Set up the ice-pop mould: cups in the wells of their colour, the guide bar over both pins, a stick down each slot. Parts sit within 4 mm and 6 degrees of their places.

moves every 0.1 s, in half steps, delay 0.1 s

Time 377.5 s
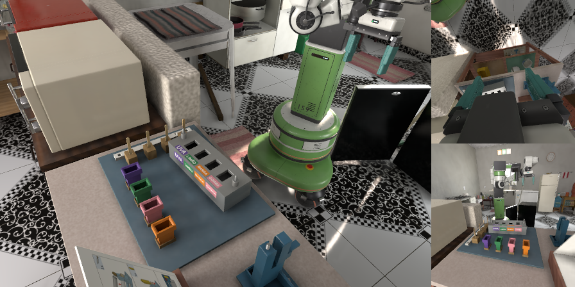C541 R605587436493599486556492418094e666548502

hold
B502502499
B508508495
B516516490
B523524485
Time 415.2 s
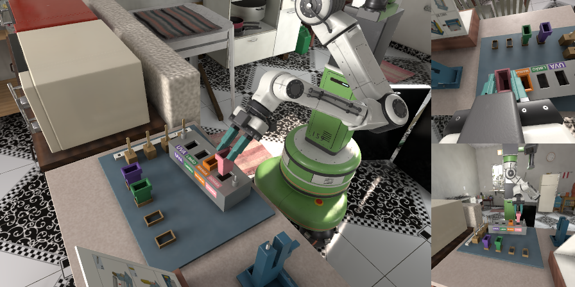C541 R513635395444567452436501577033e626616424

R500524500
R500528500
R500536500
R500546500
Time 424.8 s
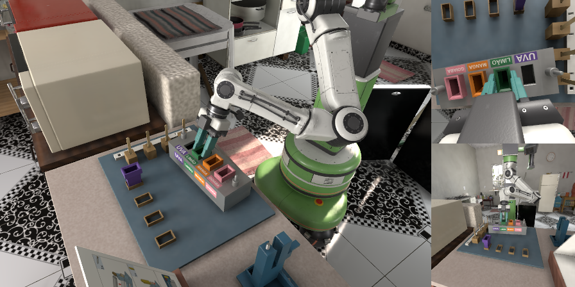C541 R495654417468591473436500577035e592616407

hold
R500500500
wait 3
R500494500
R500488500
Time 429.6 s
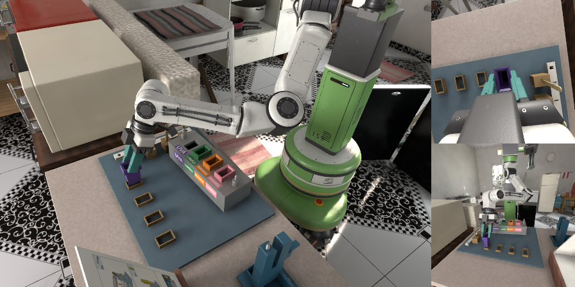C541 R444654399464591477445500584033e547605404

R557452539500496500500
R573458550500494500500
R576460553501494498500
R578464553501494498500e544506492
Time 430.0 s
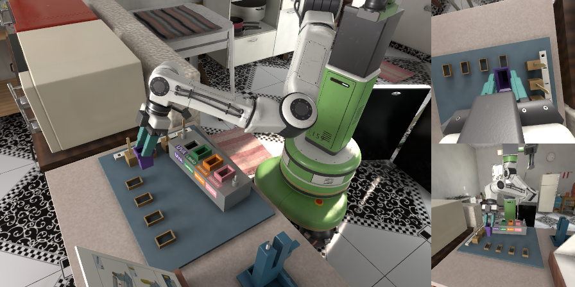C541 R456643407465590475443500582033e554604401

R580468556501494498500e541506493
R582474556500494500500e542510497
R582480556500492500500
R578486553501494498500
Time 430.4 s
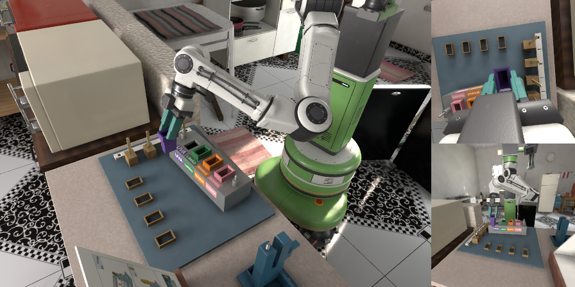C541 R470637417466590474440500580033e563606399

R569490549501494498500e528500496
R552496536e520486489
R533498522e513484489
R518500511e506490493
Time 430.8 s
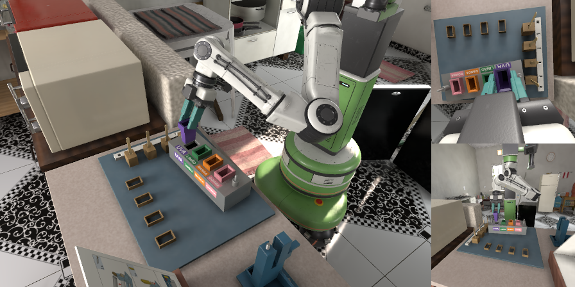C541 R485635427467590472437500577033e570606399

hold
hold
hold
R498510499500498500500
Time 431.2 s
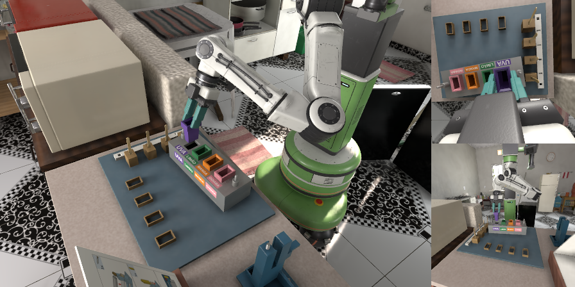C541 R487635428467591473437500577033e571605398

R498522499
R499530502
R499532502
R500538500
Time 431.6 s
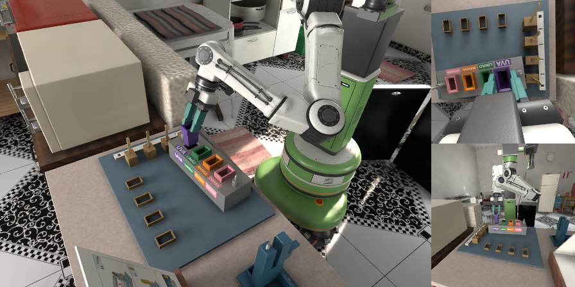C541 R486639428468591473436500577033e572607399

R500546500
R500552500
R500552500500500500513e518516511
R502538501e513508506
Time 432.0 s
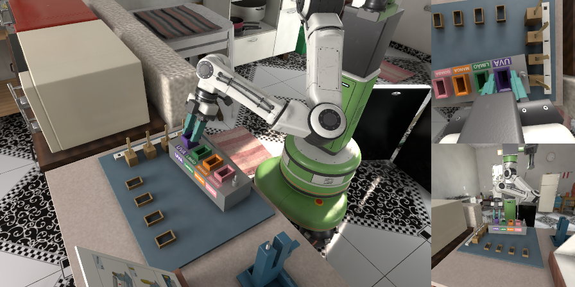C541 R486650428468591473436500577033e575611402

R502524501
R500510500
hold
hold
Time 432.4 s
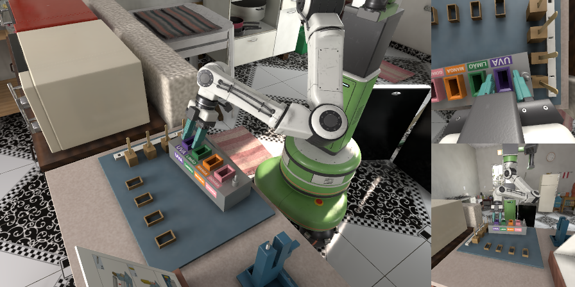C541 R486654428468591473436500577046e577613403

hold
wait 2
R500494500
R500490500
R500480500
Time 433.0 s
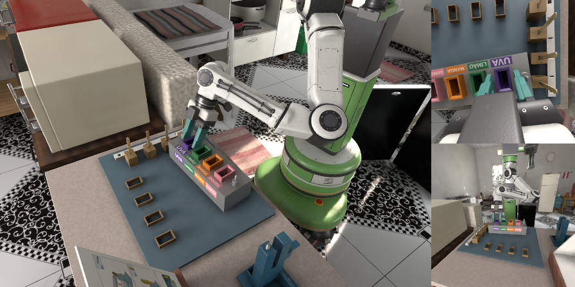C541 R486653428468591473436500577046e577613403

R499470502501500498496
R494458507505502491500
R484454514507504481500e434466483
R457460527509504476500e393438476
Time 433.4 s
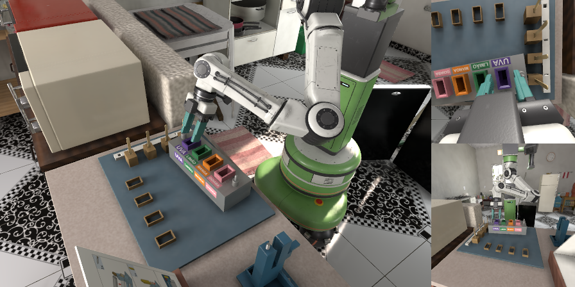C541 R485647429471592475437501577046e573611402

R431470539511504476500e369416479
R414478546510504480496e364414495
R412482548510504480500e371428515
R412486548510504480500e379452536
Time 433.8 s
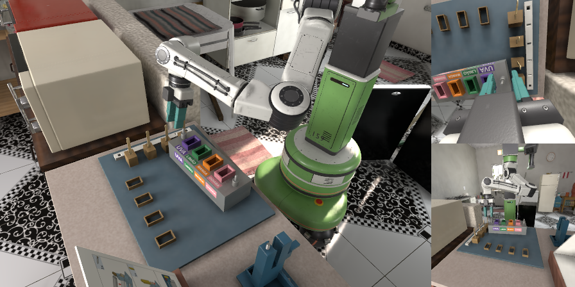C541 R471641437487597482440506579038e548596398

R416490547510506478500
R428508540510506478500
R445528532510504480500
R468556518505502489500
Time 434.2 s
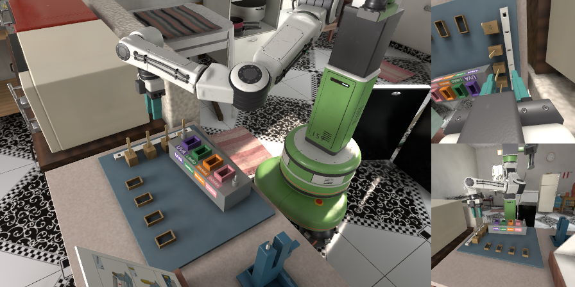C541 R454641446503599490444510582038e525588408

R486574506
R498584499e504534514
R501580498
R500562500
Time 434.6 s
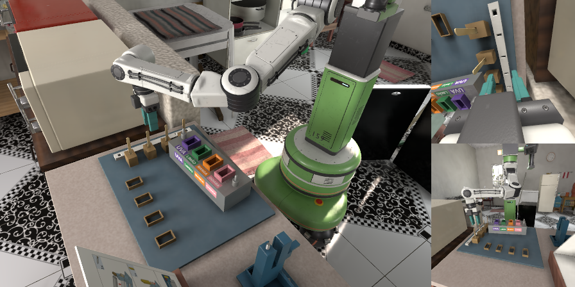C541 R451656447506599491445511583038e521594414

R500540500500500500500
R500518500
hold
hold
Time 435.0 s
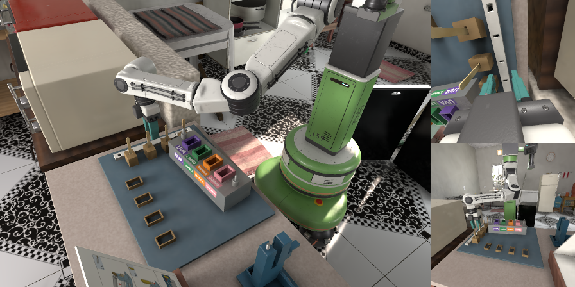C541 R451663447506599491445511583038e522598416

hold
R500510500
R500524500
R502534501
R502534501500500500494
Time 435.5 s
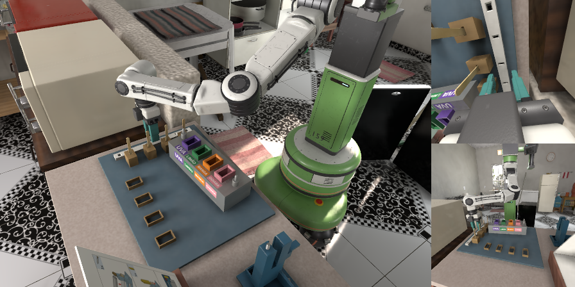C541 R451667447506599491445511583038e522599416

R500530500
R500524500
R500514500
R500504500500500500494
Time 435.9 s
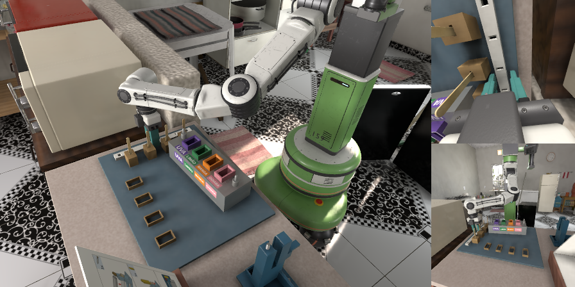C541 R451672447506599491445511583032e522602418

hold
R499498502500500500494
hold
R500500500500500500494
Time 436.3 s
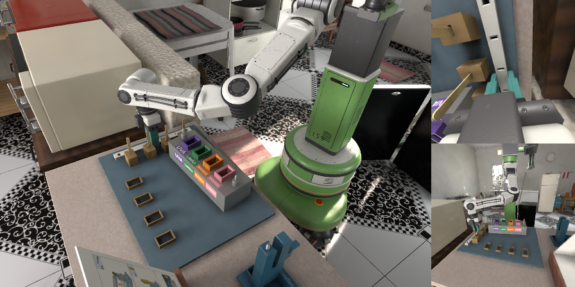C541 R451673447506599491445511583023e522602418

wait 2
R500484500
R500464500e498478487
R500434500
R502412501
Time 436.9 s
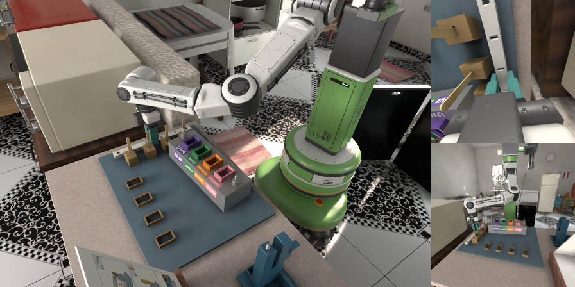C541 R451670447506599491445511583022e522600417

R500398500
R500396500
R502396501e488448482
R502394501e487430480
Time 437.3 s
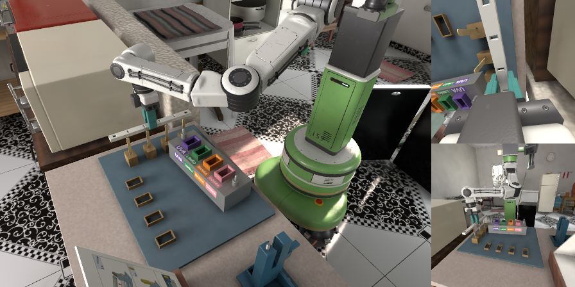C541 R451653447506599491445511583022e521592413

R502394499e488416478
R507402496500502500500e492410477
R518430488500514500500e510436474
R529460479500526500500e525466472
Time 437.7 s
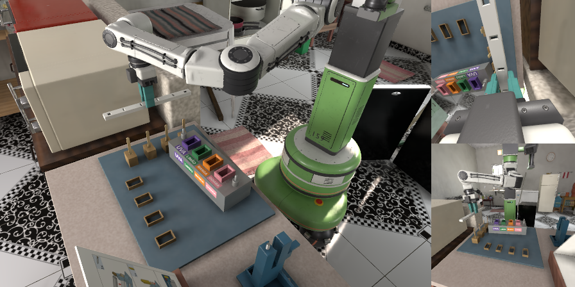C541 R452628447505599491445511583022e519576409

R539488474502534499500e538488467
R542500470501538498500e545500467
R544506469501538498500e546504469
R544510471500538500500e550504469
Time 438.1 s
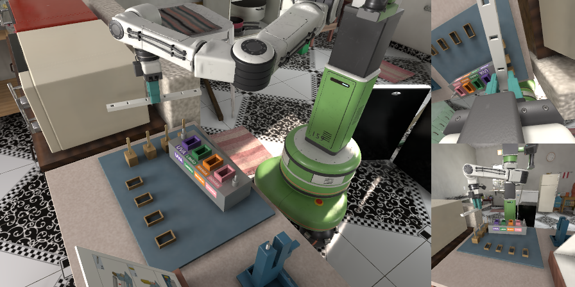C541 R458624443504599491462510592022e526572402

R544512469502540501500e555502468
R547514467502540499500
R550516464501538498500
R550518464501538498500
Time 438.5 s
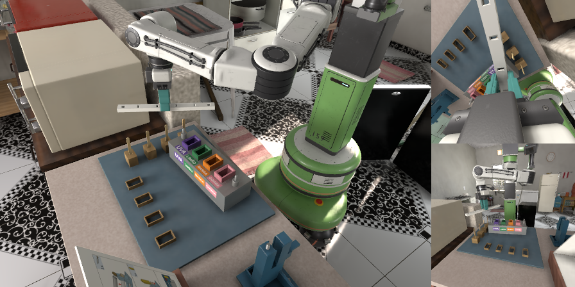C541 R467626436501600490489510599022e537573395

R547518466500540500500
R544518469500540500500
R544518471501538498500
R544520471502538499500e559498483
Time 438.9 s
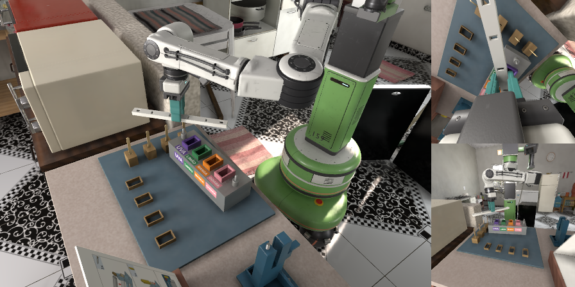C541 R479630428498600491522510597022e550574390

R544522469502538501500
R544522469500540500500
R544524471500540500500
R546526469501540498500e566520496
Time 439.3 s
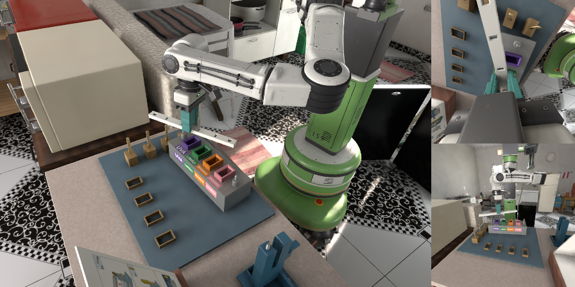C541 R488635421496600492548509587022e563575387

R546526469502538499500
R544526471500536500500
R533520478500530500500
R521514485500520500500
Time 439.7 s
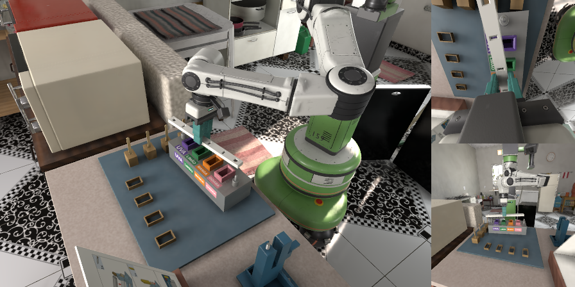C541 R497641415495600494570508571022e576578387

R510508493500510500500
hold
hold
R500498500
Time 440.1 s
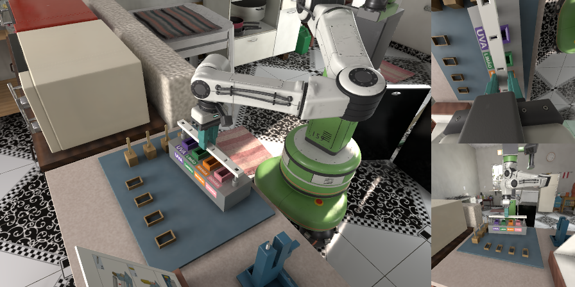C541 R500643413494600495577508564022e580578387

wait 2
R500506500499500502500
R499512498497500503500
R501516498497500503500
R500516500
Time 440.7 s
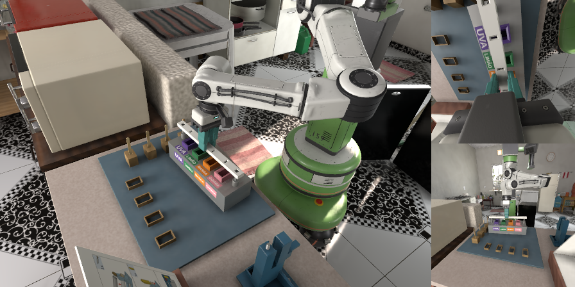C541 R500644413493600494576510564022e581579387

R500518500
R499518502
R500518500
R500516500
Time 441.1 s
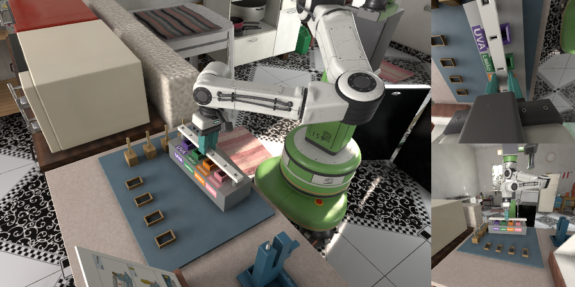C541 R500648413492599493576510564022e581581388

R500510500
hold
hold
R500500500500500500510
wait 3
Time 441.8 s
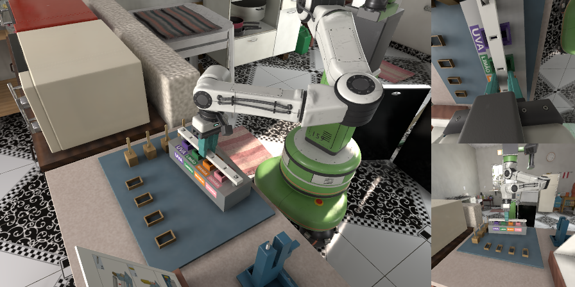C541 R500650413492599493576510564022e582583388

hold
hold
hold
R501494502
R501488502
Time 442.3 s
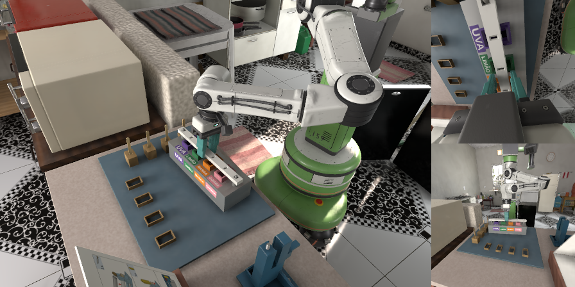C541 R500650413492599493576510564032e581583388

R500478500
R499472502500498500494
R492472512503480505500
R485478525505460512500e495510503
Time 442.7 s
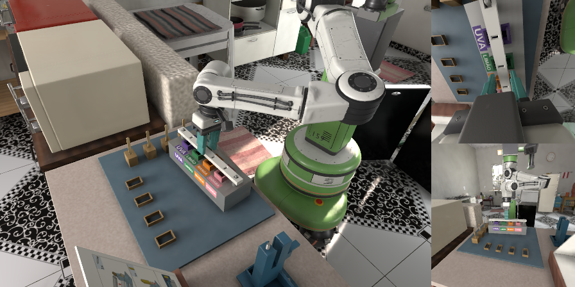C541 R500647413492599493576510564032e581581388

R476482539506444514500
R471484550508434517500
R464488561508432517500
R460490568508432517500
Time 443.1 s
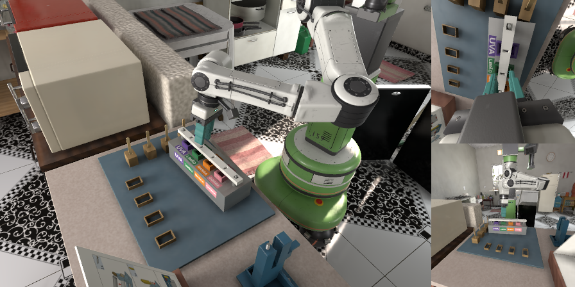C541 R495642420485599493547513588026e579585389

R460492568507432519500
R464494562509430519500
R467496559509430519497e446548530
R467498557508432517500e441546533
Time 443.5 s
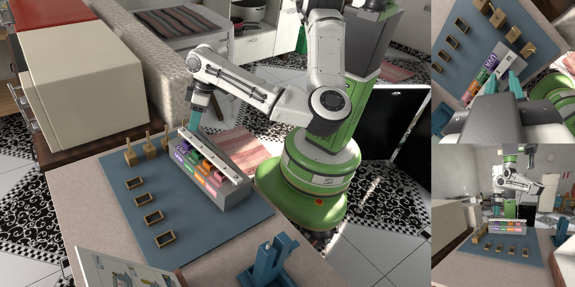C541 R488641432477597490504511599026e568596393

R471500552506440514500e442542536
R475502543506448514500e451524528
R483502531506462510500e463502512
R490502520503478505500e474494503
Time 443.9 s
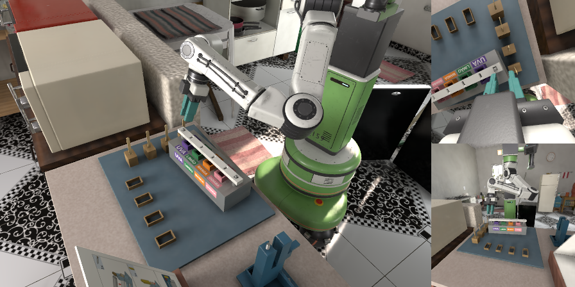C541 R481641445472594483455503589023e557604400

R495500509501490502500e485494500
hold
hold
hold
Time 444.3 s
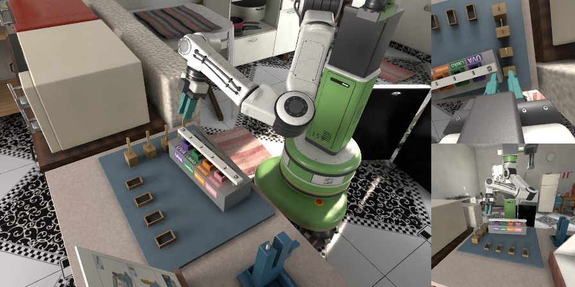C541 R480641447471594481445500584023e553603400

R499504504
R497508510
R495514519
R492520523
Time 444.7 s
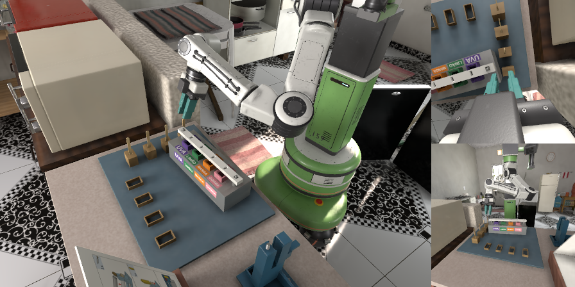C541 R479642449471594481445500584023e553604401

R494528515
R498532506500500500494
R502532501
R500526500
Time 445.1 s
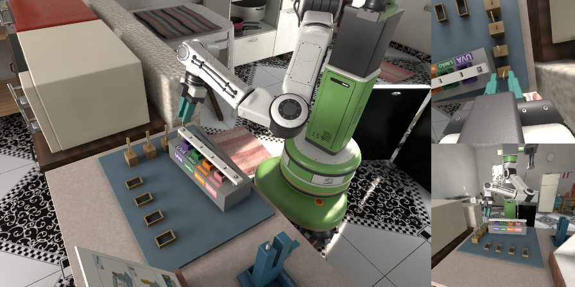C541 R478648451472594481446500584023e552607403

R500516500
hold
R500500500500500500494
hold
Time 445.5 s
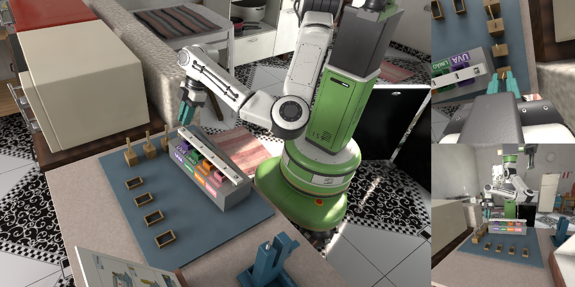C541 R478651451471594481446500584013e553608404

R500498500500500500496
hold
R500498500500500500497
hold
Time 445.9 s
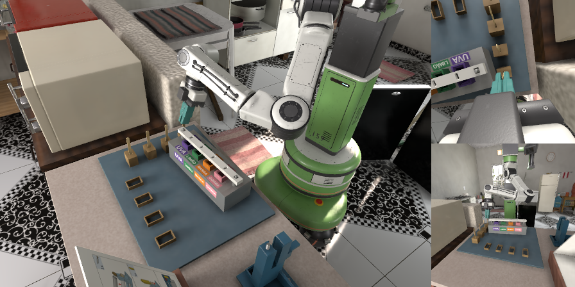C541 R478651451471594481446500584005e553608404

hold
R500492500
R500482500
R501466502
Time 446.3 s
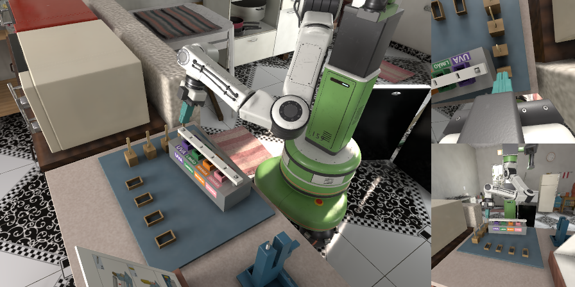C541 R478650451471594481446500584001e553608404

R501452502e482472489
R501440502e471444477
R503432497e468416466
R514422479500498500500e486390452
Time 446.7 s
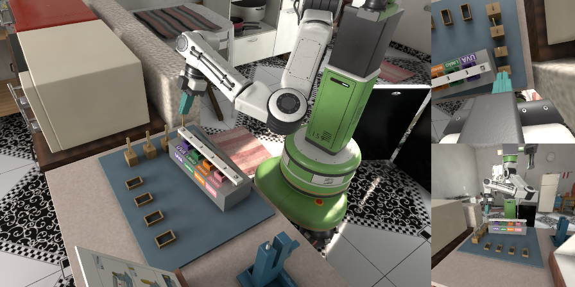C541 R479639451471594481446500584001e549602401

R526416460500496500500e514390450
R537420442500494500500e546412455
R544430432501494498500e570420458
R550452419501494498500e593436464
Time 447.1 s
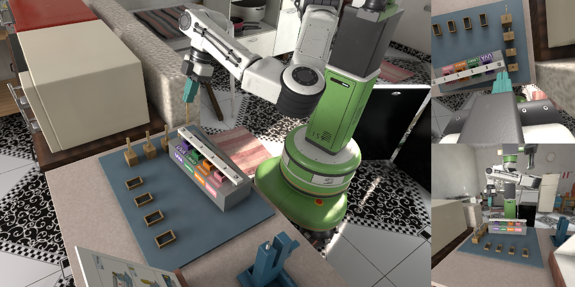C541 R483625444472594480443500582001e551581392

R555472410e616464473
R558492406502496501500e629490485
R560500405500494500500
R560506405501494498500
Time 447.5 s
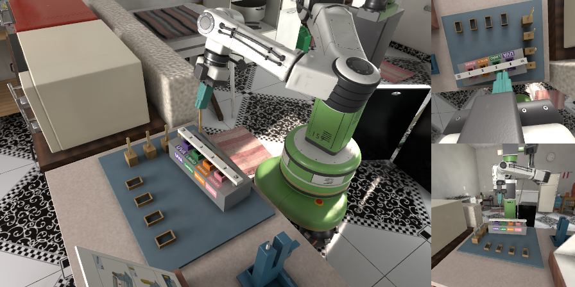C541 R496618423473594480440500580001e574572386

R560508407501496498500
R557510410500496500500e605504519
R550514419500496500500e588500521
R538516440501496498500
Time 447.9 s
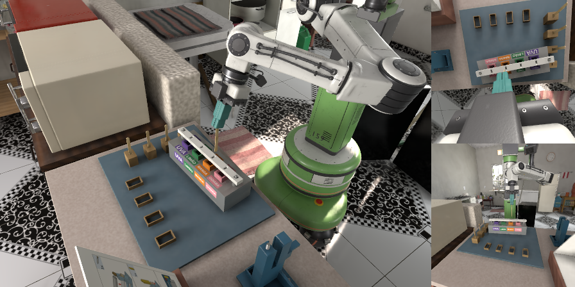C541 R508620404474594479438500578001e598573388

R523516463
R511510484500498500500
hold
R500500500
